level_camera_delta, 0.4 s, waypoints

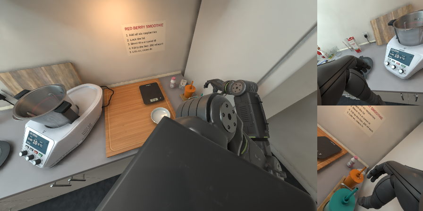R 295 453 442, -10 97 24, -25 -26 93, 45, tips 13 11 105, 20 68 105, 5 68 106, -8 34 55, -18 33 50. L -636 339 -89, 19 97 16, 75 -4 -66, 78, tips 12 6 105, 17 -85 105, 3 -85 105, -11 -85 102, -24 -85 87. Base. Head -57 54. Camera 691, 0 80 59, 100 0 0

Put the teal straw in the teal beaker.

R516452453502502498505t500497500i500503500m500503500r500500500l499500499 L500500499500500500499t500500500i500500500m500500500r500500500l500500500 B500500500
